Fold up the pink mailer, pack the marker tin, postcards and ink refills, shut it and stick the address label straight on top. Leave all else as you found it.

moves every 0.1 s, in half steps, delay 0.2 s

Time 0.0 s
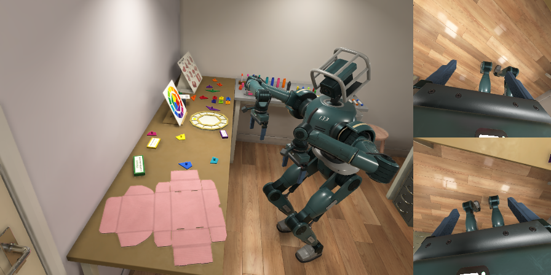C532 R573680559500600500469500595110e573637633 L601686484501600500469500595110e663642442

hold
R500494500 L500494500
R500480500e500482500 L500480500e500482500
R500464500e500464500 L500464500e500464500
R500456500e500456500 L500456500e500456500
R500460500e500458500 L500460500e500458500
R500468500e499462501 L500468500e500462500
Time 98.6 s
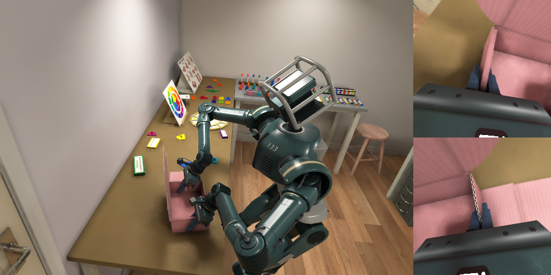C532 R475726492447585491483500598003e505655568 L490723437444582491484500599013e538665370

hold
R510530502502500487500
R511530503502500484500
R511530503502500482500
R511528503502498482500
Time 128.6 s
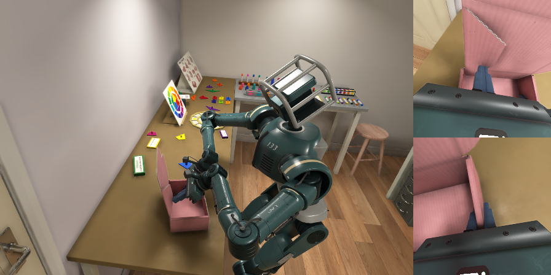C532 R482725493447585491483500599009e510669573 L477697446426567501501500600000e534658372

L563508464498492480540
L556506471498482480500
L530504485499488487500
L509502494
hold
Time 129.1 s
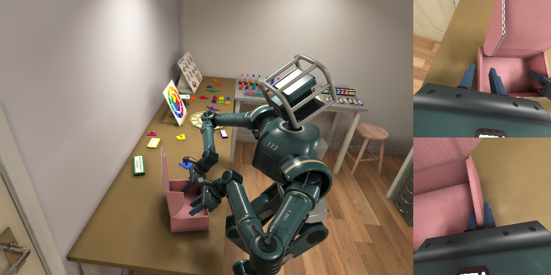C532 R482725493447584491483500598009e510669573 L494698436437578502503500600037e545655362

hold
hold
R500500500500500500500
hold
hold
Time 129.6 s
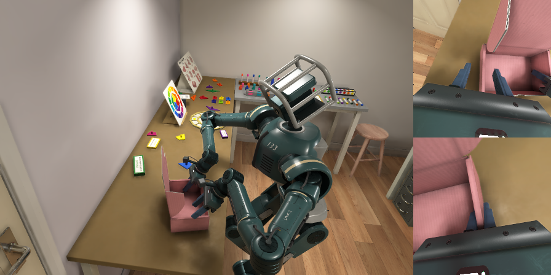C532 R482725493447584491483500599009e510669573 L495698435439579501502500600050e545655361

hold
hold
R500502500499500501529 L510520513501486496500
R500504500500500503500 L517538523502474493497
R499506501 L510546521502476493500
R501508501 L500546511500484494496
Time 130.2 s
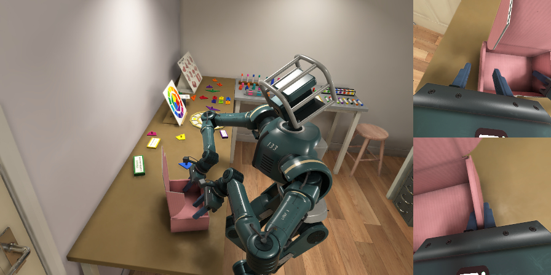C532 R482724493446584491483500599013e510669573 L497701437440580497495500600050e543656363

L489544503500492497500
R501508501499500501500 L480542500500496500490
L475542497
R504500501 L472544497500502500489
R515464505 L470550495
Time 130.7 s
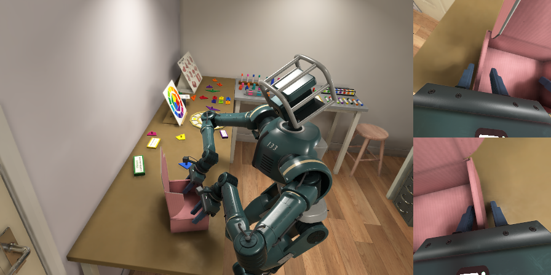C532 R481724493446584490483500599038e510669573 L494713439444582490483500599035e537663370

R527422508500500503495 L470546495500500500500
R525404515499496504500 L483526497
R512408524500490506480 L496508499500500500474
R485434542498480510500
R462464556495472515482
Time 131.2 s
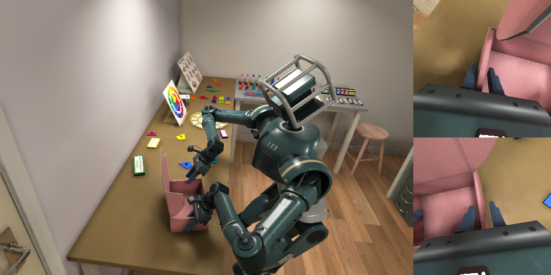C532 R486708496445583489481500598029e510663576 L488723438444582490484500599021e537667371

R448478559494468517500
R444480551494466517493
R437482536493468515500
R430486523491468517500
R425490509491470517500
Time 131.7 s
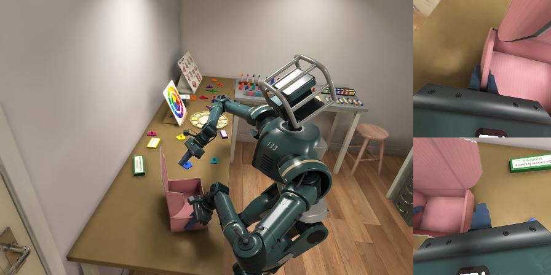C532 R474698510440574469454500589000e527655598 L488723438444582490484500599009e537667371

R425492494493474513500
R434494478494484508500
R448496464
R478498457
R508500459
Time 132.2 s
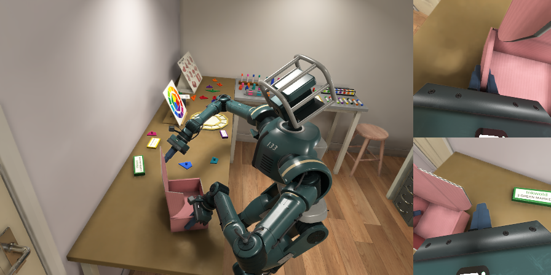C532 R455696509441564451436500577000e529655600 L488723438444582490484500599009e537667371

R534500475
R553504485e510498510
R562506487
R565508481
R563506473
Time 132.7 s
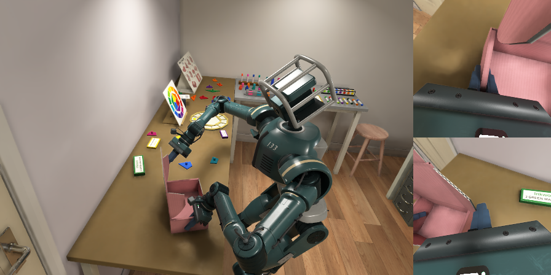C532 R460695502440564452437499577000e525656596 L488723437444582489482501598009e537667371

R559504468
R539502457
R518502447501504499500
R504504443501514499500
R498504446500522500500
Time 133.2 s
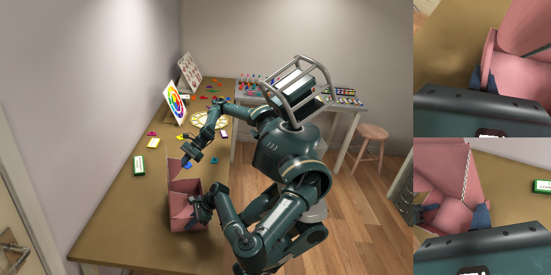C532 R474696494440564452437499578000e524658595 L488724438444582490484501599009e537667371

R492504452499530499500
R487502457499536499500
R481502463500538500500
R475502471500534500500
R469504480500526500500
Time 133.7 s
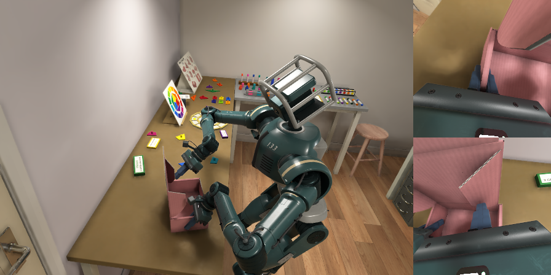C532 R471697480430565469459500591000e509663575 L488723438444582490483501599009e537668371

R465506484500520500500
R462506487500518500500
R465504490499514501500
R477502494499508501500
R497502500500500500500
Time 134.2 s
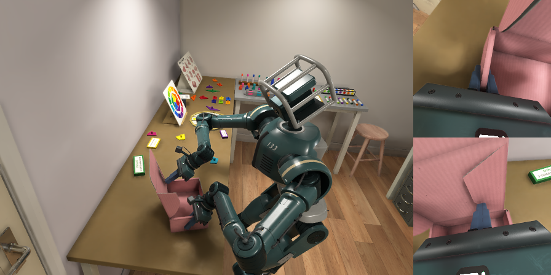C532 R462698475425565486481499598000e503665559 L488723438444582490483500598009e537668371

R529498516500486497500
R557494533503474494500
R563494548504468493500
R560498556503468492500
R553502560503478489500
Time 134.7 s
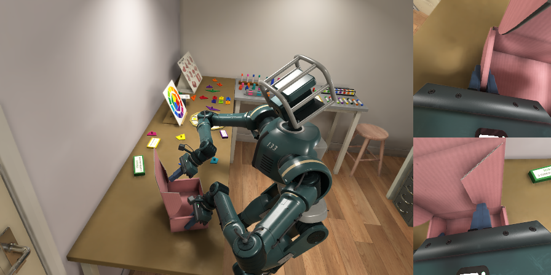C532 R469697479429567478470499595000e505664564 L488723438444582490483500599009e537668371

R548504562506490486500
R549506556507506482500
R547506549509518480500
R528504529506514489500
R510502510
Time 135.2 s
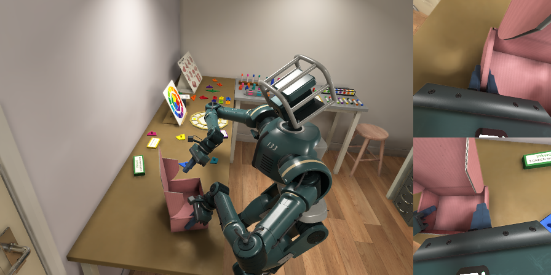C532 R483698495440576475462500593000e514660584 L488723438444582490484500599009e537668371

R501502501
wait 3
L500498500
R501498499
hold
hold
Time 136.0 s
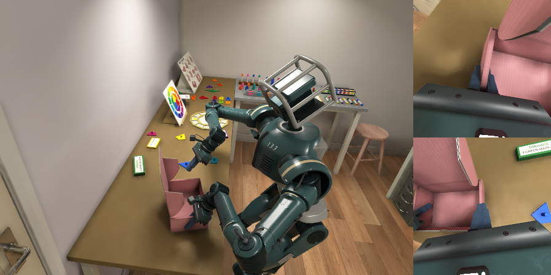C532 R485698498442578479466500594000e515660584 L488723438444582490484501599009e537667371

hold
R492492535495522486510 L500500500500500500523
R486484569489544474518
R480482577485552473500
R476486573486554474516
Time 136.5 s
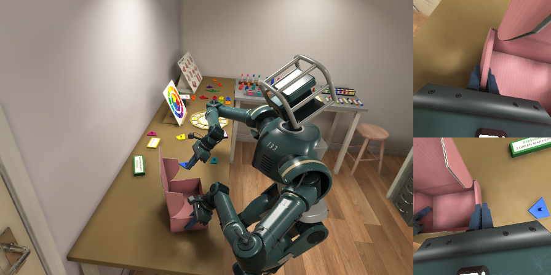C532 R484697503445582484477504597007e516659586 L488723438444582490484501599016e537667371

R466492569486554474500 L500500500
R455498560486554477512 L503492500
R444504554486554480500 L517456503
R438508548488554481513 L530420505503500500506
R434510547489556483500 L537404501507494499500
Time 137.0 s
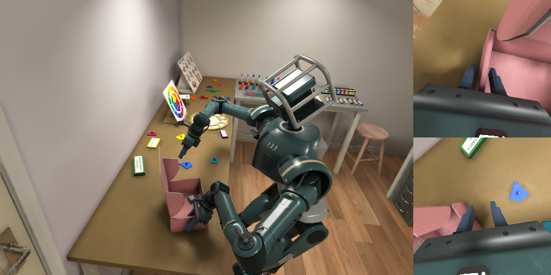C532 R475694522461592496531517593039e522656593 L489721438444582490484501599032e537667371

R433510543488556484513 L537406492514486497504
R431510541488556484500 L536416479530476496500
R430510543488558484513 L534426469541466494504
R430508540488556484500 L532434467545462492500
R430510540488556484513 L527434468548462492505
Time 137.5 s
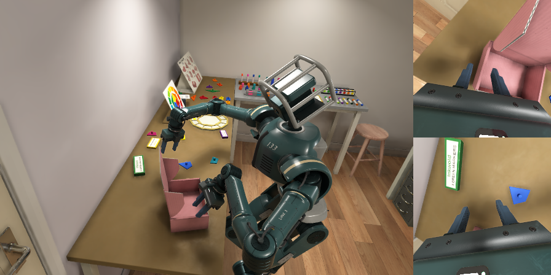C532 R456697534477597502578517561065e518657589 L498697436446584497470484594045e541657365

R431510541488556484500 L517436469548462489500
R436508537489550486500 L508438473548464484505
R460504522493532490500 L492438477548468481500
R486502505 L480440483548472478505e533482485
R497500500 L471442487549474475500
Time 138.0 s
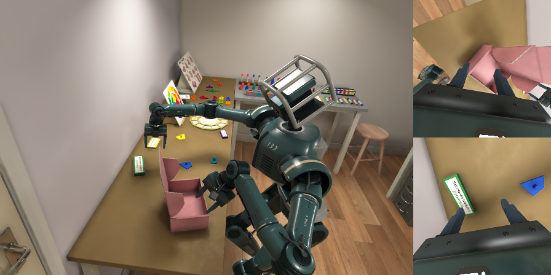C532 R438700545493600498599507513082e510657578 L503678427454587519436453561055e560652353

L459442489551476473504
L456442492550478471500
L456440492550478471505
L453438492550478471500
L456444492546478475500
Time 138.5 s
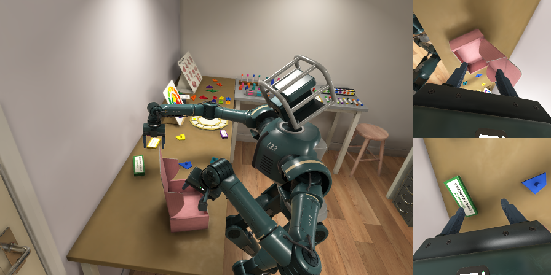C532 R437700545493600498599507511082e509656576 L493661424468581550413454519069e563649352

L473466495529486486500
L492488497
hold
hold
L500502500
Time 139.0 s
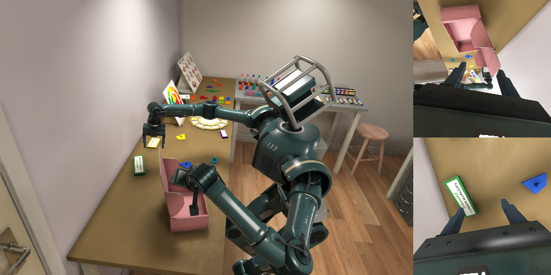C532 R437700545493600499599507512082e509656576 L485651422472569566406466496069e558650354

hold
hold
L501502501
hold
L500502500
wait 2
B501498503
B503491510
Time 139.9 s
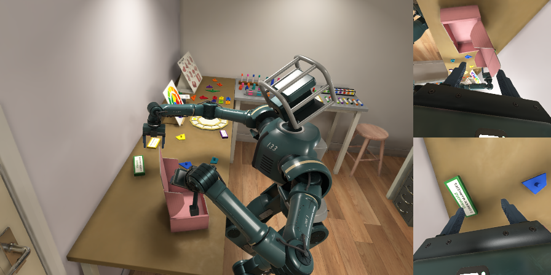C532 R437700545493600499599507512082e509656576 L485652423472570566406465496069e558650354

B505483519
B507477527
B508474530
B507476527
B506481522
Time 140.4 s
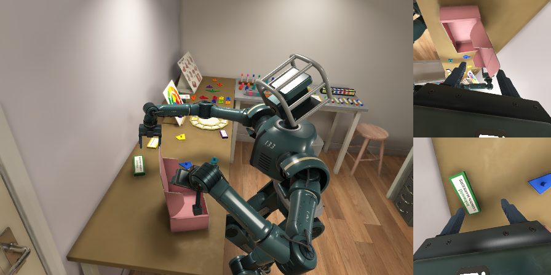C532 R431700543493600498598507517082e501656578 L486652423468570564407465491069e563650358

B503490512
hold
hold
hold
hold
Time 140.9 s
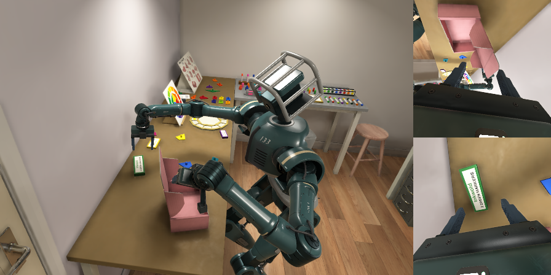C532 R424700540494600498597507523082e492656579 L486652424464570562407465485069e567650364

hold
hold
R487536496500498500500
R475572494500496500500
R472586494
R476578493501496501497
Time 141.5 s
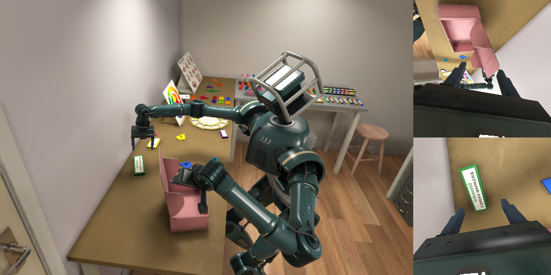C532 R423703540493600498597507524082e491657578 L487652424464570562407465485069e567650364

R483566494
R489552497500498500497
R494542500500500500500
R499536499500500500497
R497522500
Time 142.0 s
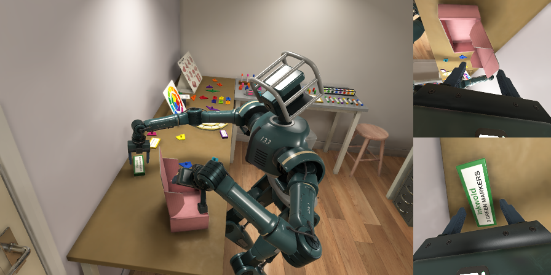C532 R418723538494600498596506527077e490664570 L486652424464570562407465485069e567650364

R499506499500500503497
hold
R501500501500500500497
hold
R500500500500500500497
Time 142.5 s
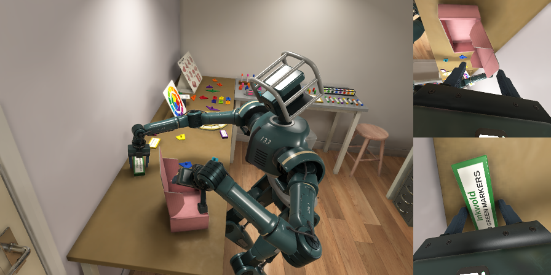C532 R417728538493600498596507527071e490667569 L486652424464570562407465485069e567650364

hold
R500500500500500500497
hold
R500500500500500500497
hold
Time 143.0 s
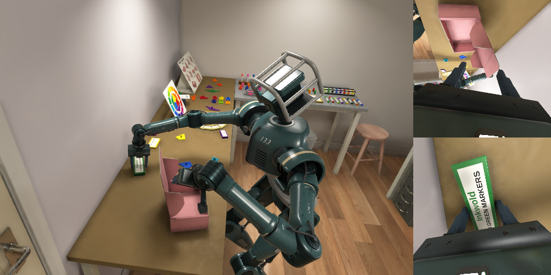C532 R417728538493600498596507527062e490667569 L486652424464570562407465485069e567650364

R500500500500500500497
hold
R500500500500500500497
hold
hold
R500500500500500500497
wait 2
R510454504
R524410505
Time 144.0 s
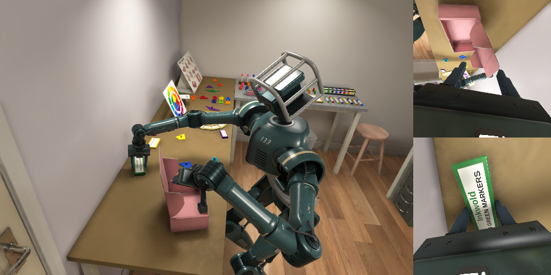C532 R417728538493600498596507527056e490667569 L486652424464570562407465485069e567650364

R544400499500502500500
R565422490500502497500
R582452482500502497500
R597474476501502496500
R604488472501504496500
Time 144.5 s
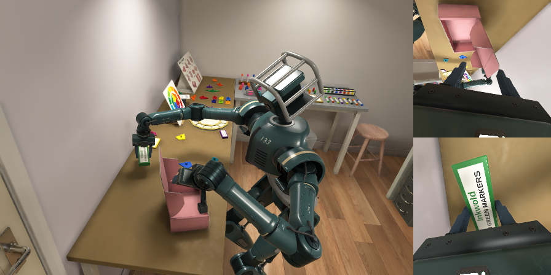C532 R427709538493600498596507526056e493661580 L486652424464570562407465485069e567650364

R605494471500504497500
R607494469500504497500
R605494471501504496500
R604494469501504496500
R604496469500502494500
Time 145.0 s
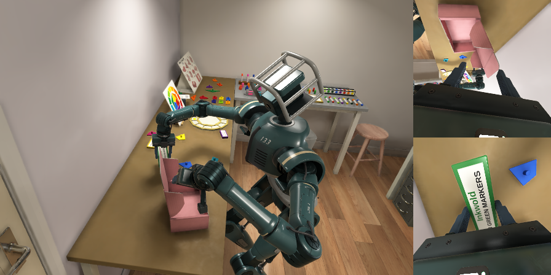C532 R455705530495600499597505523056e499662592 L486652424464570562407465485069e567650364

R604496469500502494500
R605494468501504496500
R600494456500504497500
R589496442500502497500e471492456
R571500423500502497500e459486434
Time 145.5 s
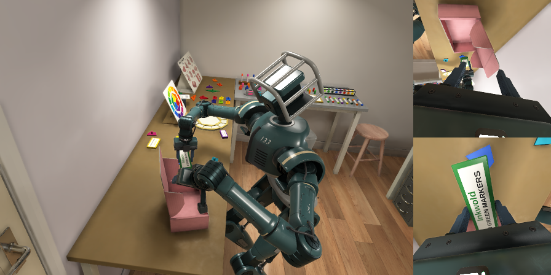C532 R483704522498600500598502520056e501663593 L486652424464570562407465485069e567650364

R551500409e453480412
R531502397e455484396
R512502397
R490502398
R471502398499500499500
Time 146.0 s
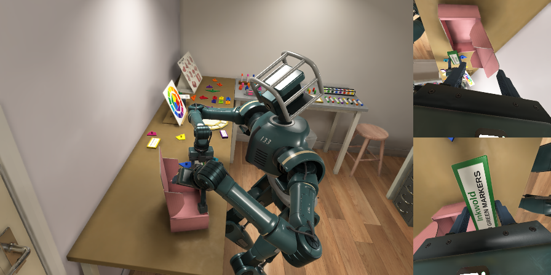C532 R500704500499600500598501518056e490660573 L486652424464570562407465485069e567650364

R458504402
R453504414
R470502449
R489500483
R496498499
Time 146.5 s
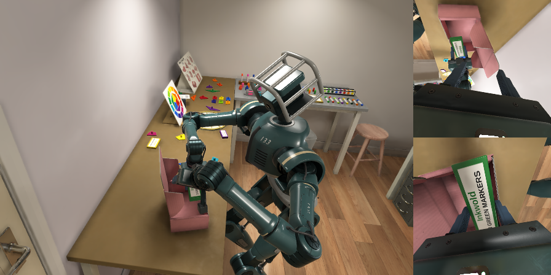C532 R492705473500600501598500518056e486659547 L486652424464570562407465485069e567650364

hold
R496504501
R484532498
R475560494
R479572495
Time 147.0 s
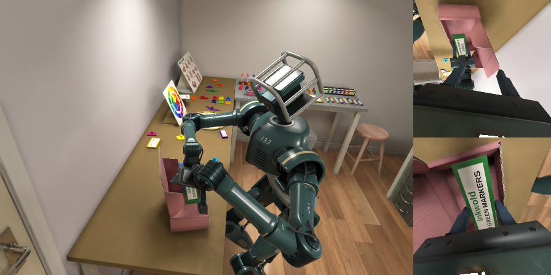C532 R491705471500600500598500518056e486659545 L486652424464570562407465485069e567650364

R490570498
R497556500
R500540500
R500528500
R500518500
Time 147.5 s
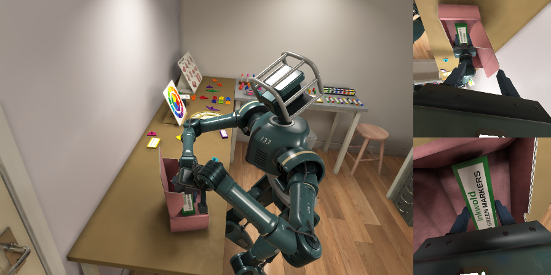C532 R487723470500600500598500518056e488667545 L486652424464570562407465485069e567650364

hold
R500502500500500500513
hold
hold
hold
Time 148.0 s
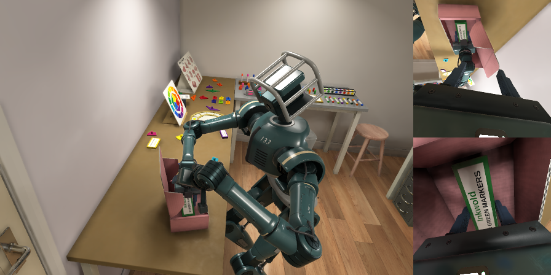C532 R487727470500600500598500518057e488669545 L486652424464570562407465485069e567650364

hold
hold
R500454500
R503408503
R510396510
R519410523
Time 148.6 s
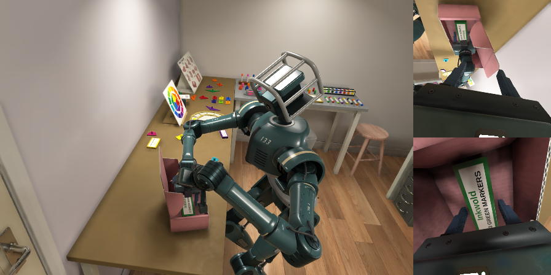C532 R487723470500600500598500518069e488668545 L486652424464570562407465485069e567650364

R539440549
R557472573
R552490589
R538498597
R515502602
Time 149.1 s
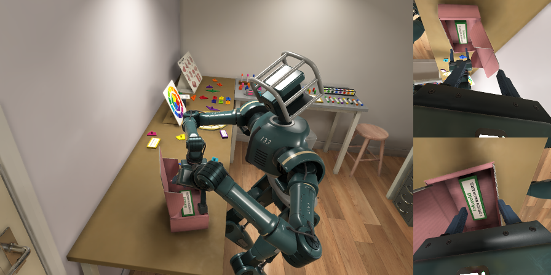C532 R495703480500600499598501518069e486659554 L486652424464570562407465485069e567650364

R494502606
R478502604501502499500
R469502600501502499503
R459504598501504499500
R449504594501508501500
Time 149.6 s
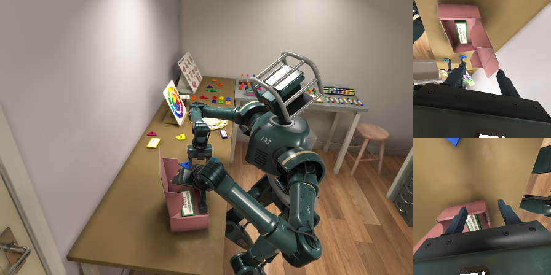C532 R497702508500600499598500517069e494659583 L486652424464570562407465485069e567650364

R439502587501510501500
R435502582501510499500
R432502579500512500500
R432502579500512500504
R431502581500512500500
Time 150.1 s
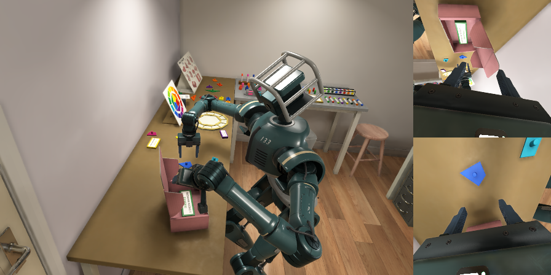C532 R482703534500600500599500510072e508657604 L486652424464570562407465485069e567650364

R431504581501512501505
R431504581501512501500
R432502579500510500500
R432502579500510500500e503494503
R429502579501512501503e493492496
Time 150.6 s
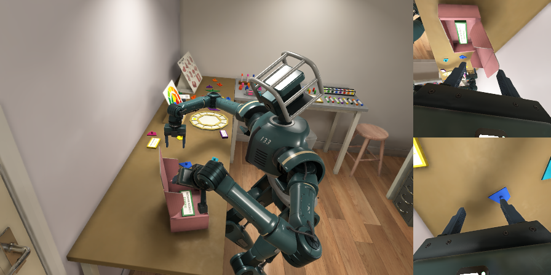C532 R463704556500600500600500499078e515656610 L486652424464570562407465485069e567650364

R431502578501512501500
R431502578499512501500
R431502578499512501500
R431502578501510501503
R431502575501510501500
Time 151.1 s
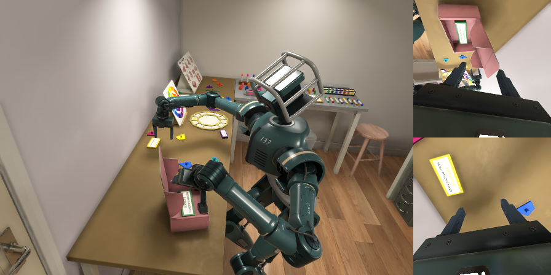C532 R444705579501600499599499488081e513655608 L486652424464570562407465485069e567650364

R435504571501510501500
R458502546501508501500
R486500514
R496498499
hold
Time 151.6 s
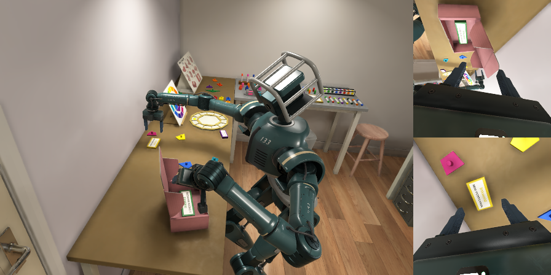C532 R428706599501600500598499478084e503654598 L486652424464570562407465485069e567650364

R499502499e500492500 Le504492499
R500526497500496500500
R500554494500490500500
R499570493500488500500
R499566493500488500497
